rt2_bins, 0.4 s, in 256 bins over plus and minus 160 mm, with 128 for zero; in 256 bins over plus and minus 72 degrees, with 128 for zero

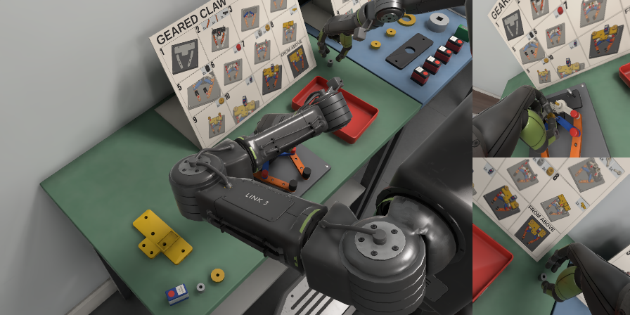R 508 -361 39, -1 0 -100, 98 17 -1, 24, tips 15 27 124, 24 66 126, 6 67 125, -10 40 66, -21 39 59. L 400 -9 53, 1 2 -100, -94 -34 -1, 2, tips 17 -34 106, 19 -58 108, 7 -45 63, -10 -43 56, -22 -41 51. Base. Camera 16 492 915, 40 -40 -82, -70 -71 0

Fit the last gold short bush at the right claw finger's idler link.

0 128 128 128 128 128 128 190 128 128 128 128 128 128 128 128 128 128 128 128 128 128 128 129 128 124 128 128 128 255 128 128 128 128 128 128 128 128 128 128 128 128 128 128 128 128 128 128
